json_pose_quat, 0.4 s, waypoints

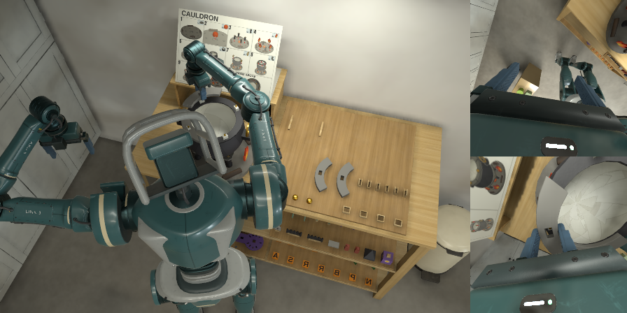R 600 -48 285, 0 0 -100, -92 -38 0, 36. L 299 364 403, 0 0 -100, 0 -100 0, 110. Base. Camera -483 -111 1469, 55 -3 -84, -10 -99 -4
{"right": {"position": [0.600, -0.048, 0.285], "rotation": [0.001, -0.831, 0.556, 0.001], "gripper": 0.036}, "left": {"position": [0.299, 0.364, 0.403], "rotation": [0.000, 1.000, 0.001, 0.000], "gripper": 0.110}, "base": [0.000, 0.000, 0.000]}

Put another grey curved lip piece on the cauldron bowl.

{"right": {"position": [0.598, -0.046, 0.276], "rotation": [0.005, -0.833, 0.553, 0.003], "gripper": 0.000}}
